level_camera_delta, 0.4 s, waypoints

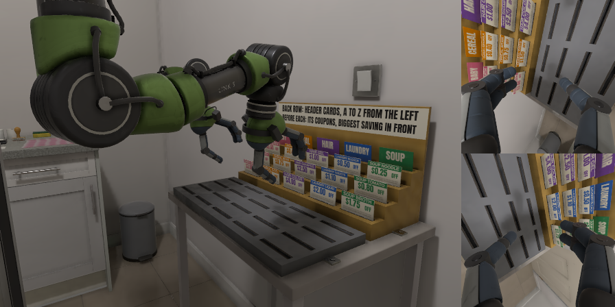R 121 165 684, 46 78 43, 73 -60 31, 69, tips 0 -44 146, 12 43 147, -12 42 146. L -11 165 909, 60 78 20, -62 60 -50, 69, tips 0 43 146, 12 -43 146, -12 -42 146. Base. Camera 305, 0 20 98, 100 1 0

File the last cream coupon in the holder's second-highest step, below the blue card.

done
